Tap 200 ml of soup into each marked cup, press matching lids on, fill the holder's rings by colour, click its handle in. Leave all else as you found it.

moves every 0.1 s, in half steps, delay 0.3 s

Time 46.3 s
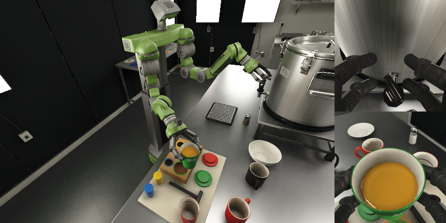C537 R509635347541550424412500453068t518456647i518540647m482538647r482459647e470643460 L638607458570557458449500414033t518525646i518475647m482475647r482525647e560627526

R445544440497512499500
R449544447497512499500
R456540454498512501500
R469528467500508500500
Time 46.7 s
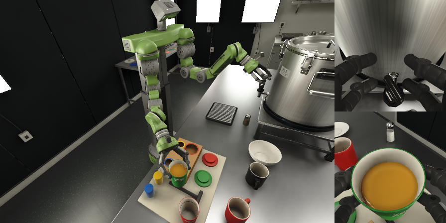C537 R496645332533550420408500462068t518456647i518540647m482538647r482459647e468643454 L638607458570557458449500414033t518525646i518475647m482475647r482525647e560627526

R481518479500506500500
R493506493
R498500501
hold
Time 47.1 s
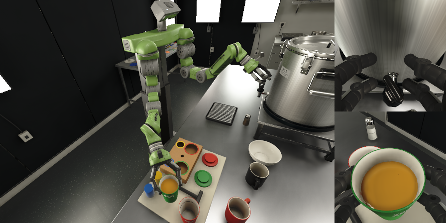C537 R488652324528550418405500468068t518456647i518540647m482538647r482459647e466643449 L638607458570557458449500414033t518525646i518475647m482475647r482525647e560627526

R500496504
hold
hold
R502494506
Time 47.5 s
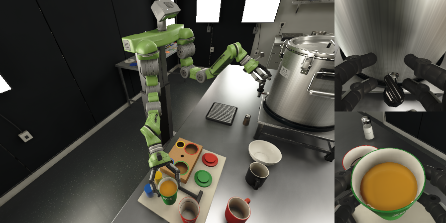C537 R488653323528550418405500468068t518456647i518540647m482538647r482459647e466643449 L638607458570557458449500414033t518525646i518475647m482475647r482525647e560627526

R503494508
hold
hold
hold
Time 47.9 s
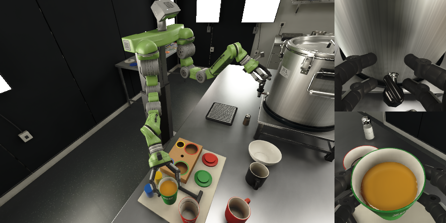C537 R488652324528550418405500468068t518456647i518540647m482538647r482459647e466643449 L638607458570557458449500414033t518525646i518475647m482475647r482525647e560627526

R503496501502500503500
R507494500505500508500
R509490499510500515500
R506488498514500517500
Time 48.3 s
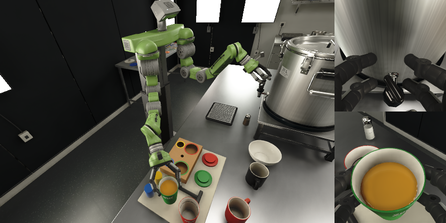C537 R489653324527551418405499468068t518456647i518540647m482538647r482459647e467643449 L638607458570557458449500414033t518525646i518475647m482475647r482525647e560627526

R508482497516500521500
R509480496517500522500
R513480494519500521500
R515484493517500520500
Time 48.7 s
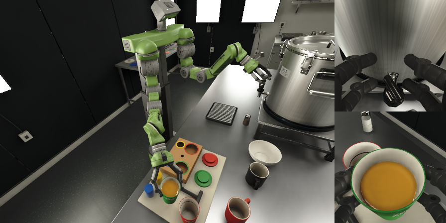C537 R490651323520561424406490467068t518456647i518540647m482538647r482459647e469637443 L638607458570557458449500414033t518525646i518475647m482475647r482525647e560627526

R515484490516500521500
R516484492516500521500
R513488494514500517500
R511492495511500514500
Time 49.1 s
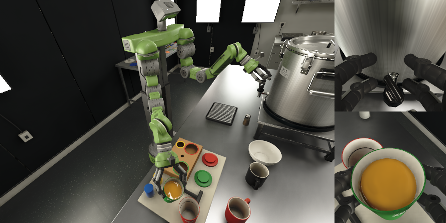C537 R493649320510573433408480465068t518456647i518540647m482538647r482459647e474628435 L638607458570557458449500414033t518525646i518475647m482475647r482525647e560627526

R508494497510500512500
R504492502508500512500
R502492503506500510500
R500494504505500508500
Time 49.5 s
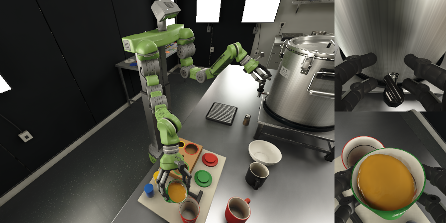C537 R495648319500580440411473463068t518456647i518540647m482538647r482459647e478620429 L638607458570557458449500414033t518525646i518475647m482475647r482525647e560627526

R500494504504500507500
R500494504503500505500
R502494503502500503500
R500496504502500503500
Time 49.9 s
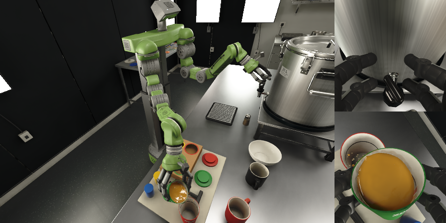C537 R495647319495582444413469462068t518456647i518540647m482538647r482459647e480616427 L638607458570557458449500414033t518525646i518475647m482475647r482525647e560627526

hold
hold
R499496503
hold
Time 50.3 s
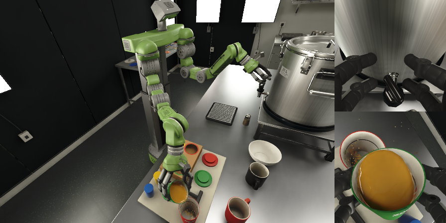C537 R496647319493583445414467461068t518456647i518540647m482538647r482459647e481615426 L638607458570557458449500414033t518525646i518475647m482475647r482525647e560627526

hold
hold
hold
hold
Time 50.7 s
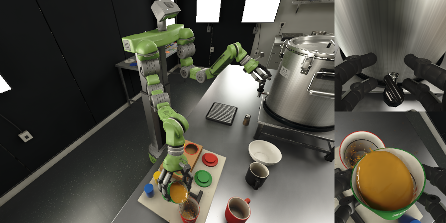C537 R496647318493583445414467461068t518456647i518540647m482538647r482459647e481615426 L638607458570557458449500414033t518525646i518475647m482475647r482525647e560627526

hold
hold
hold
hold
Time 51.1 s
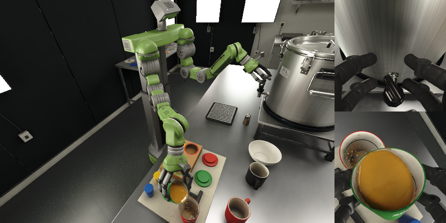C537 R496647318493583445414467461068t518456647i518540647m482538647r482459647e481615426 L638607458570557458449500414033t518525646i518475647m482475647r482525647e560627526

hold
hold
hold
hold
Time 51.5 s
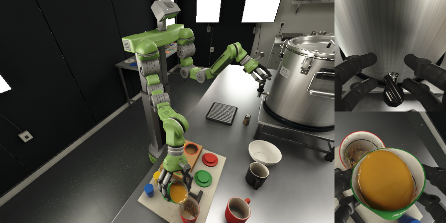C537 R496647318493583445414467461068t518456647i518540647m482538647r482459647e481615426 L638607458570557458449500414033t518525646i518475647m482475647r482525647e560627526

hold
hold
hold
hold
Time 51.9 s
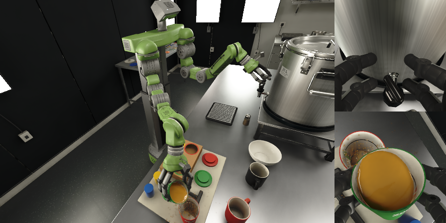C537 R496647318493583445414467461068t518456647i518540647m482538647r482459647e481615426 L638607458570557458449500414033t518525646i518475647m482475647r482525647e560627526

hold
hold
hold
hold
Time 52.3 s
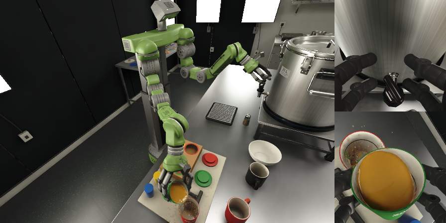C537 R496647318493583445414467461068t518456647i518540647m482538647r482459647e481615426 L638607458570557458449500414033t518525646i518475647m482475647r482525647e560627526

hold
hold
hold
hold
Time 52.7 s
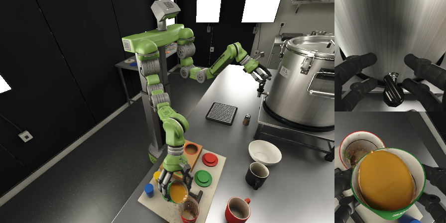C537 R496647318493583445414467461068t518456647i518540647m482538647r482459647e481615426 L638607458570557458449500414033t518525646i518475647m482475647r482525647e560627526

hold
hold
hold
hold
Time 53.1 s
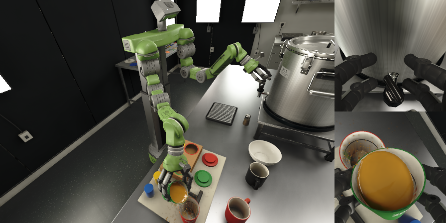C537 R496647318493583445414467461068t518456647i518540647m482538647r482459647e481615426 L638607458570557458449500414033t518525646i518475647m482475647r482525647e560627526

hold
hold
hold
hold
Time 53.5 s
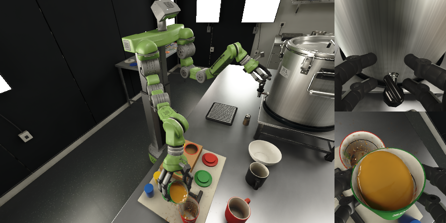C537 R496647318493583445414467461068t518456647i518540647m482538647r482459647e481615426 L638607458570557458449500414033t518525646i518475647m482475647r482525647e560627526

hold
hold
hold
hold
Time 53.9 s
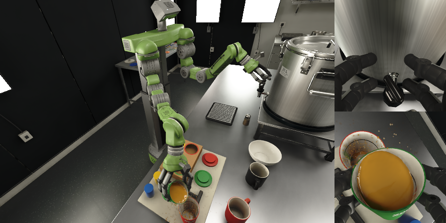C537 R496647318493583445414467461068t518456647i518540647m482538647r482459647e481615426 L638607458570557458449500414033t518525646i518475647m482475647r482525647e560627526

hold
hold
hold
hold
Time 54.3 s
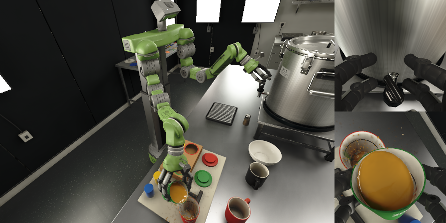C537 R496647318493583445414467461068t518456647i518540647m482538647r482459647e481615426 L638607458570557458449500414033t518525646i518475647m482475647r482525647e560627526

hold
hold
hold
hold
